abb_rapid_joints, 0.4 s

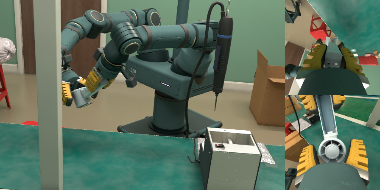R joints -6 84 35 39 14 56 89, 697 215 138, -6 91 -41, 100 6 0, 73. L joints 38 62 65 51 139 -85 102, 692 285 205, 7 -54 -84, 99 11 1, 26. Torso joints 9. Camera 1327 1143 615, -64 -67 -38, -74 67 7
T_ROB_R: MoveAbsJ [-5.7,83.9,35.0,38.8,13.5,55.6,88.5], vmax, fine, tool0;
T_ROB_R: g_MoveTo 73.1;
T_ROB_L: MoveAbsJ [37.6,62.1,65.2,51.3,139.1,-84.6,102.5], vmax, fine, tool0;
T_ROB_L: g_MoveTo 26.5;
Set_torso [8.7];

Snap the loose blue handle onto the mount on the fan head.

T_ROB_R: MoveAbsJ [-1.5,88.8,43.7,38.8,19.5,55.4,78.9], vmax, fine, tool0;
T_ROB_R: g_MoveTo 72.3;
T_ROB_L: MoveAbsJ [37.6,62.1,65.2,51.2,139.1,-84.6,102.5], vmax, fine, tool0;
T_ROB_L: g_MoveTo 5.8;
